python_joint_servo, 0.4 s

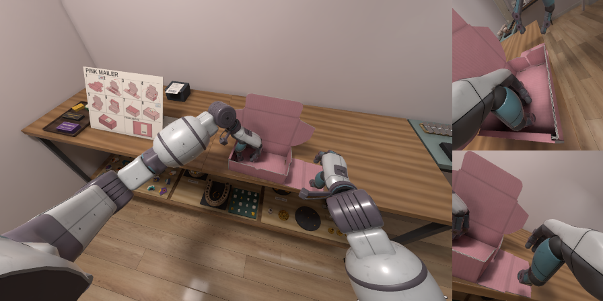R joints 16 32 -18 136 -8 -69 48, 595 -206 108, 47 3 -88, 87 -16 46, 60, tips 21 18 153, 30 98 154, 6 98 154. L joints 54 30 -41 99 64 -76 -29, 667 52 23, -1 3 -100, -32 95 3, 27, tips 22 -33 153, 30 -79 154, 6 -82 155. Torso joints 515. Base. Head 14 49. Camera 163 20 635, 64 16 -75, 25 -97 0
right.servo_j([0.285, 0.565, -0.311, 2.370, -0.138, -1.198, 0.840])
right.gripper.move(0.060)
right.move_thumb(0.021, 0.018, 0.153)
right.move_index(0.030, 0.098, 0.154)
right.move_middle(0.006, 0.098, 0.154)
left.servo_j([0.946, 0.522, -0.724, 1.720, 1.109, -1.320, -0.510])
left.gripper.move(0.027)
left.move_thumb(0.022, -0.033, 0.153)
left.move_index(0.030, -0.079, 0.154)
left.move_middle(0.006, -0.082, 0.155)
torso.move(0.515)
base.move(0.000, 0.000, 0.000)
head.move(0.250, 0.851)

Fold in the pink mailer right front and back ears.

right.servo_j([0.095, 0.581, -0.243, 2.371, -0.362, -0.983, 0.915])
right.move_middle(0.006, 0.098, 0.155)
left.servo_j([0.946, 0.514, -0.737, 1.703, 1.094, -1.319, -0.513])
left.gripper.move(0.039)
left.move_thumb(0.021, -0.033, 0.154)
left.move_index(0.030, -0.099, 0.157)
left.move_middle(0.006, -0.087, 0.157)
